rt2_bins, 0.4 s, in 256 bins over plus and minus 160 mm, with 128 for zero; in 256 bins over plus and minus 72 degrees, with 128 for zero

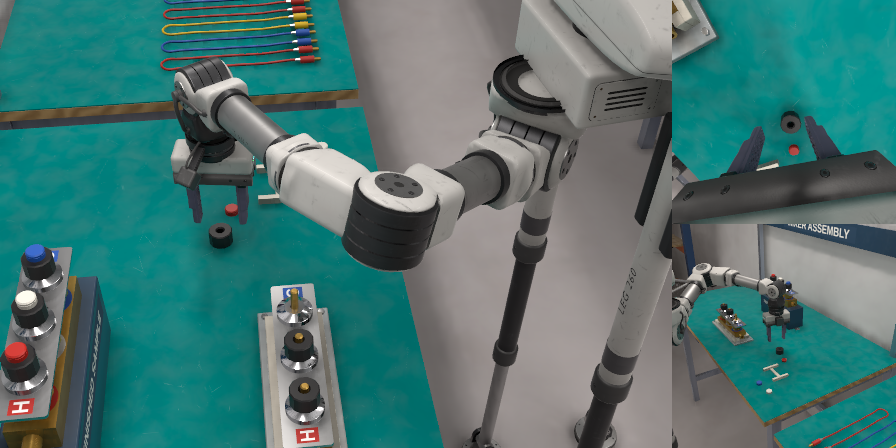R 667 -114 74, -1 1 -100, 96 -30 -1, 56. Base. Camera 747 893 959, -18 -72 -67, -97 25 0

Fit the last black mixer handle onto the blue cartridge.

0 129 115 109 128 128 128 124 128 128 128
